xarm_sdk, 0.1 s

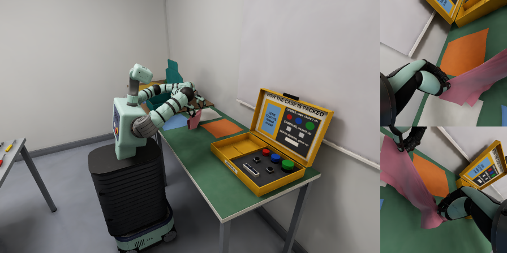R 512 66 930, -1 -1 -100, 78 -62 0, 0, tips 13 38 103, 18 50 105, 4 51 105. L 657 165 931, 0 0 -100, -78 63 0, 0, tips 14 -36 102, 18 -48 104, 3 -48 104. Base. Camera -87 -1182 1556, 38 80 -46, 89 -45 -4
right.set_servo_cartesian([512.5, 65.6, 929.8, -179.9, 0.6, 51.6])
right.set_gripper_position(1)
right.move_thumb(12.9, 38.0, 103.0)
right.move_index(17.7, 50.0, 105.0)
right.move_middle(3.5, 51.4, 104.7)
left.set_servo_cartesian([656.6, 165.0, 930.6, -179.8, 0.2, -128.9])
left.set_gripper_position(0)
left.move_thumb(13.8, -36.1, 101.8)
left.move_index(18.0, -48.4, 103.8)
left.move_middle(3.4, -48.0, 104.2)
base.move(0.0, 0.0, 0.0)

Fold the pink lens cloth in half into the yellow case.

right.set_servo_cartesian([523.1, 85.2, 928.3, -180.1, 0.0, 48.3])
right.set_gripper_position(0)
right.move_thumb(13.2, 43.0, 100.8)
right.move_index(17.3, 44.0, 102.9)
right.move_middle(3.6, 50.5, 104.4)
left.set_servo_cartesian([675.6, 171.5, 929.0, -179.8, 0.7, -132.1])
left.move_thumb(13.3, -38.2, 101.1)
left.move_index(17.9, -46.8, 103.2)
left.move_middle(3.5, -47.0, 103.5)
base.move(0.0, 0.2, 0.0)
